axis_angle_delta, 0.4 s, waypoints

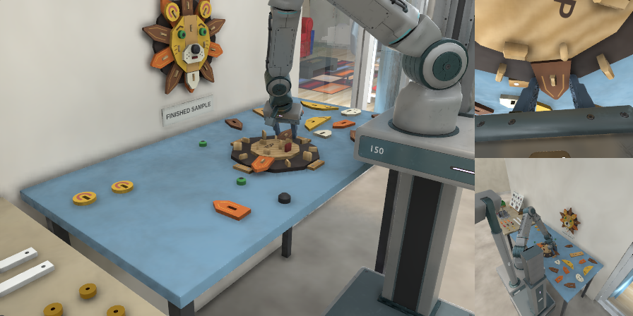R 46 -412 848, -48 -15 -87, 29 -96 0, 45. Base. Camera 1118 275 1302, -71 -59 -39, -64 77 -1

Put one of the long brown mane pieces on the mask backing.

position: 0.0 0.0 -0.1; gripper: 6.0
base: 0.0 0.0 0.0
